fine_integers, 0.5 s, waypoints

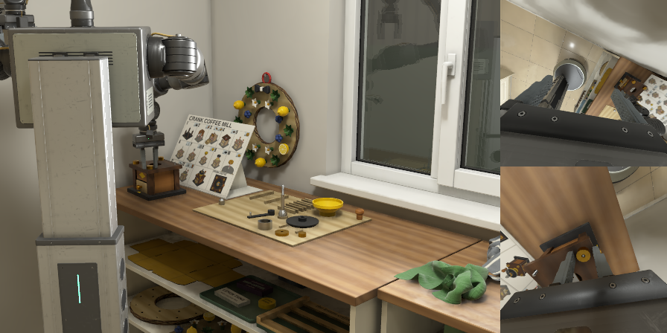R 572 -88 131, 0 0 -100, -43 90 -1, 34. L 409 308 563, -1 0 -100, 79 -61 -1, 110. Base. Camera -1752 -444 666, 97 -1 -23, -1 -100 -1
57242,-8847,13136,-6973,30612,-79,3376,40912,30753,56324,-28154,-13764,111,11000,0,0,0

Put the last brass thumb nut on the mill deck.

57182,-11469,17261,-8230,30274,-82,3376,40907,30742,56333,-28153,-13763,107,11000,2,0,4
